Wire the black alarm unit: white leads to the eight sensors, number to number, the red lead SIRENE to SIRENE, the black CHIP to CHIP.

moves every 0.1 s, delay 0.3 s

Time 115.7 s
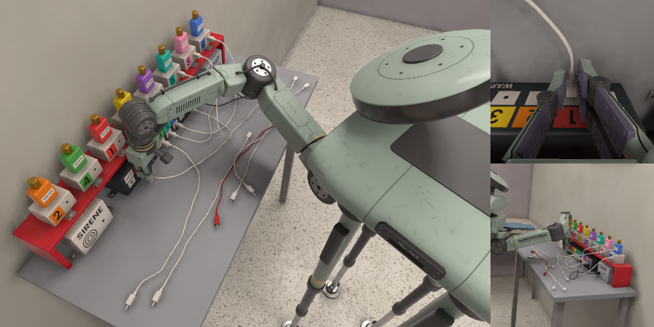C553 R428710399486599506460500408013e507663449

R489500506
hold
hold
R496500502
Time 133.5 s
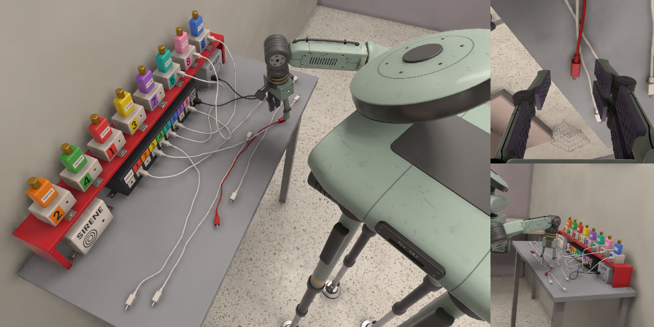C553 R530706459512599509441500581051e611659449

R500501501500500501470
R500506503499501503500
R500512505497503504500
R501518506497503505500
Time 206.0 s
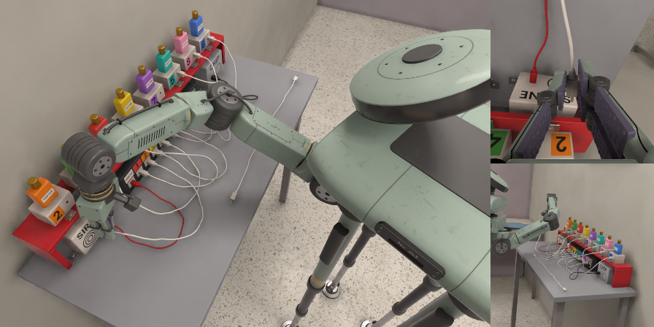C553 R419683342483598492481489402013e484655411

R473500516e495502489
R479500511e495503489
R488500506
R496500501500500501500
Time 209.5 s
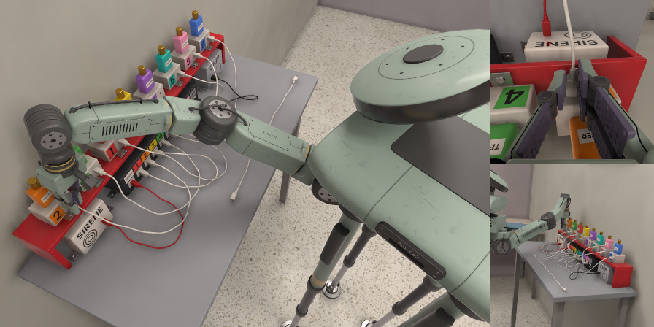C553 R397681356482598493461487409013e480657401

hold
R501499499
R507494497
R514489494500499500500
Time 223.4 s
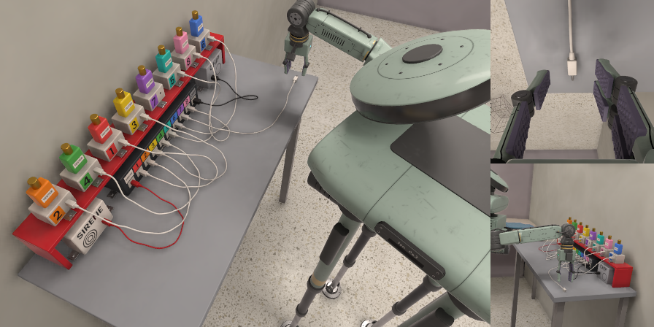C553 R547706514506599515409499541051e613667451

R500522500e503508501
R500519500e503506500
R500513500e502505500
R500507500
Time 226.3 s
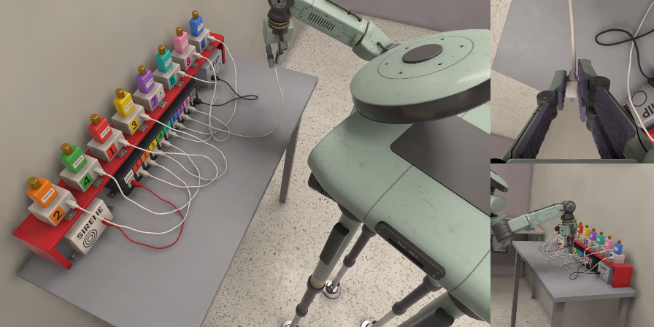C553 R523680492498599516401500484013e601655453

R462497461499482501500e473496509
R461497461499482501500e471496508
R461497462500482500500e468494507
R460499464500482500500e464495507
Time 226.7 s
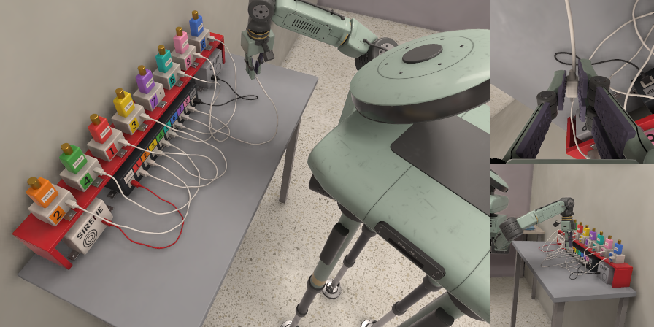C553 R505677474493599515411501455013e592652456

R458500467499482501500e461496506
R454502473499482501500e457498505
R451505480500482501500e454501504
R447508488500482501500e452505504
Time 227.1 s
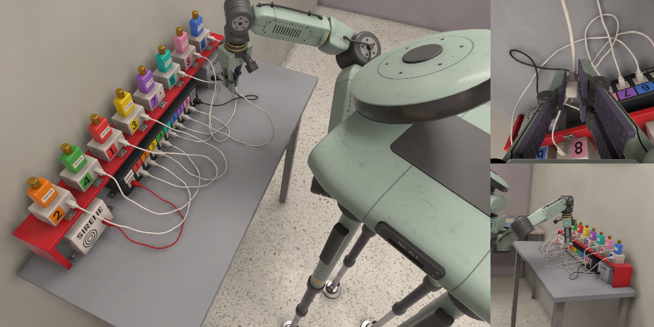C553 R490676459490599513424501435013e577650460

R448508497500483501500e453507502
R451507505500487501500e457507499
R456506510501492501500e462506497
R466504512e472504496
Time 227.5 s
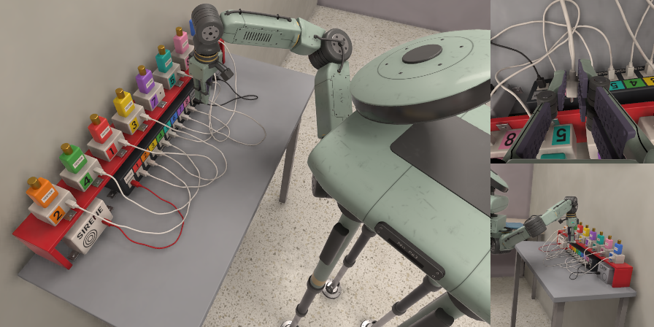C553 R466678447486599509448500415013e557650461

R478502510
R490501507500500501500
hold
hold
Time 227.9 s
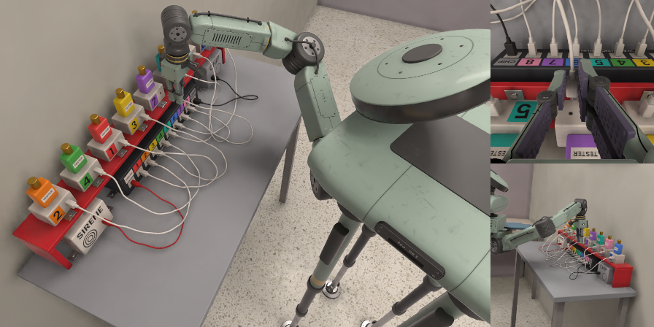C553 R447681450486599507460500408013e540652460

hold
R500500500
R498500501
R496500502
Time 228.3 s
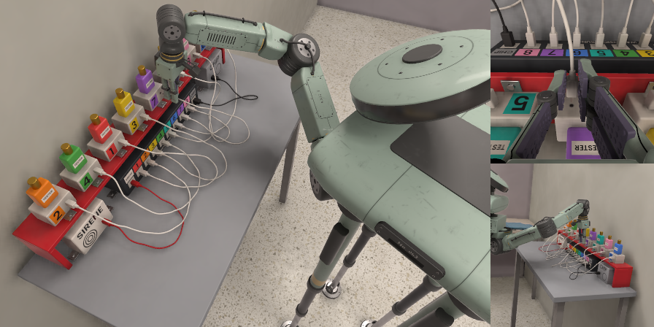C553 R445681452485599507460500408013e538653460

R495500503
R495500503
R496500502
R496500502
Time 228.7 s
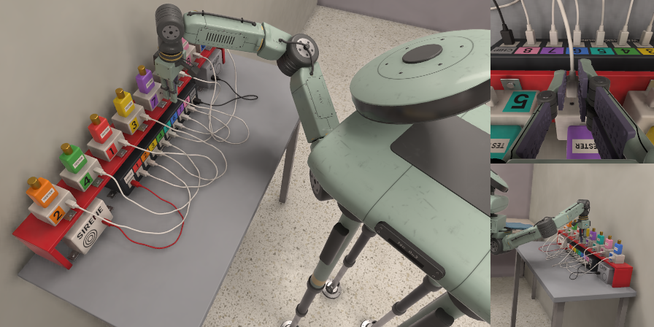C553 R443681452485599507460500408013e537653460

R495500502500501500500
R494500503
R494500503
R494500503
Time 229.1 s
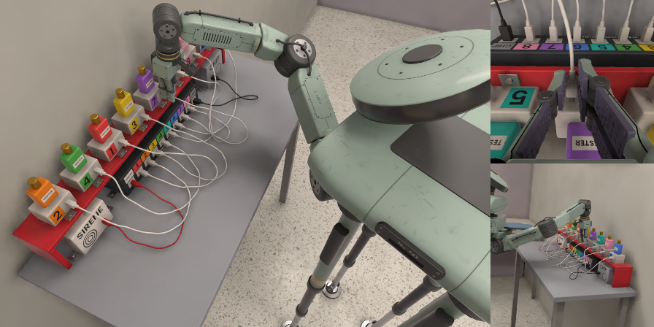C553 R442681453485599506460500408013e535653459

R493500504
R492500505
R491501505
R491501505
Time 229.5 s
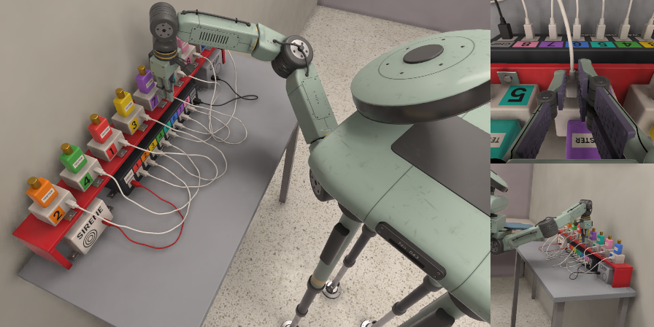C553 R441681453487599506460500408013e533653458

R492501504
hold
hold
R496501503
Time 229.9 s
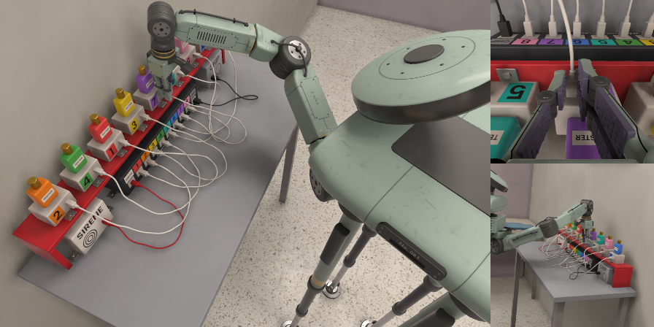C553 R440681454487599506460500408013e531654458

R500501501501501503512
hold
R500500500501500501500
hold
R501499500
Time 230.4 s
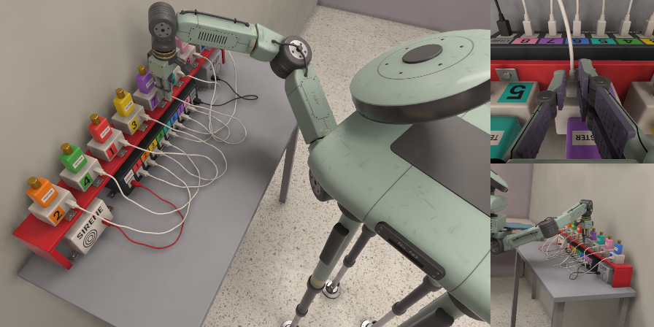C553 R440681454486599506460500408015e532654458

R505494498e506494499
R512489495e512491499
R525490489500500501500e523493503
R536494485500500501500e535496507
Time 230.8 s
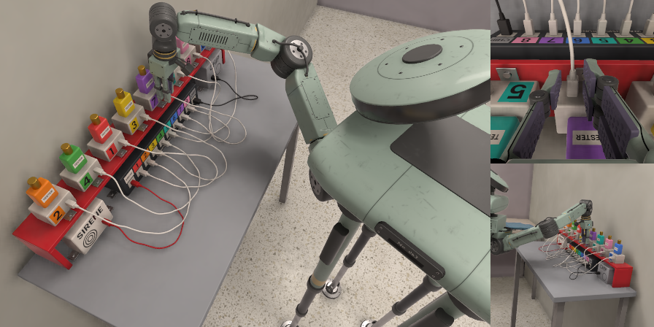C553 R440681454485599507460500408025e532654459

R544496485501500502500e544499509
R550497486501500503540e550501508
R553499489501500504540e553505507
R553500491501500503540e552508505
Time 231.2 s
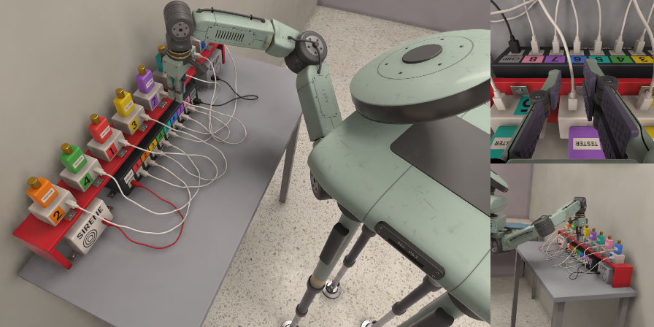C553 R452677449483598508460500408025e542651460

R554501493501500503540e552512503
R552501493501500503540e550514500
R549501494501500503540e546515498
R543501495501500502540e539515497
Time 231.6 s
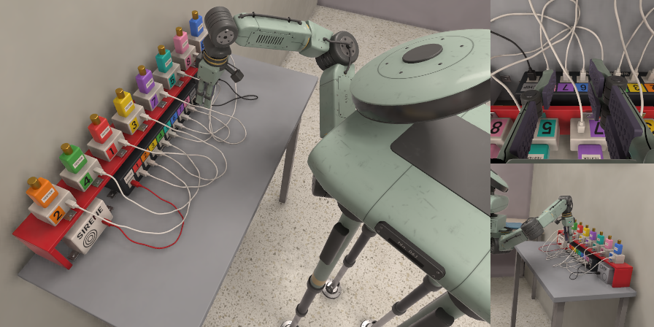C553 R474677444477597510460500408042e565652463

R532500496500500501540e529512496
R522500497500500500540
R512500499500500500539
hold
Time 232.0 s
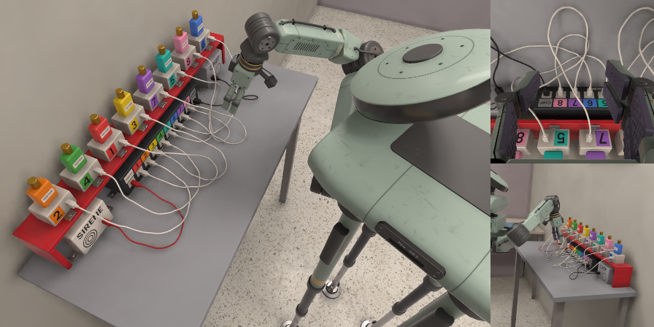C553 R494677442472595513460500409077e586659462

hold
hold
hold
hold
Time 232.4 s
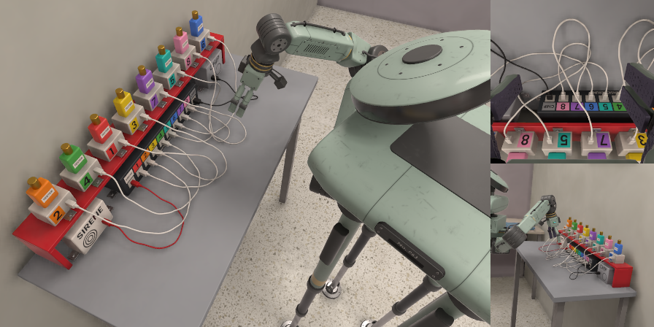C553 R499677441471595513460500408112e591661461

hold
hold
hold
hold
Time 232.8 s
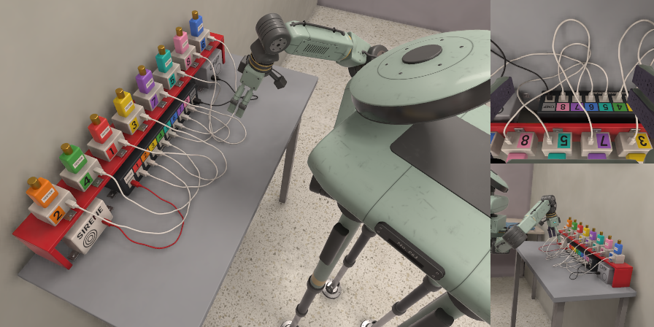C553 R499677441472595513460500408120e591661461

hold
hold
hold
hold
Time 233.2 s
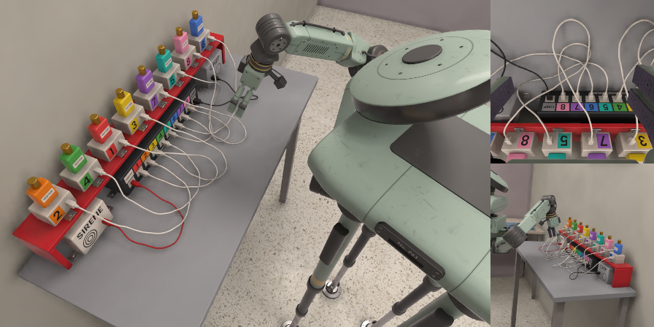C553 R499677441472595513460500408120e591661461

done
